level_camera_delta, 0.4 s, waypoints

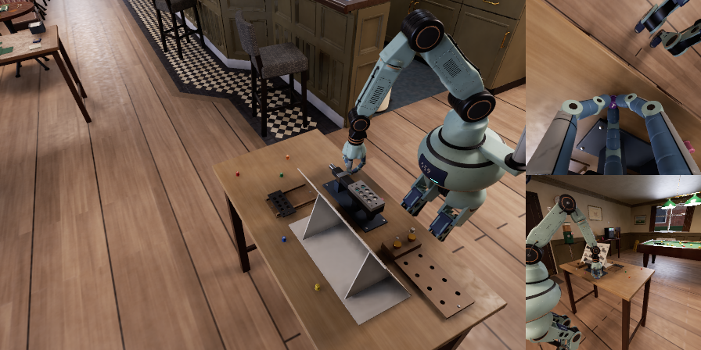R 298 983 1080, -1 100 0, 51 1 -86, 9, tips 0 -13 146, 10 7 147, -11 6 146. Base. Camera 1003, -5 67 74, 100 8 0

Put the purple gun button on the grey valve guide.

R500463494499500500491t500505498i493495496m506496497
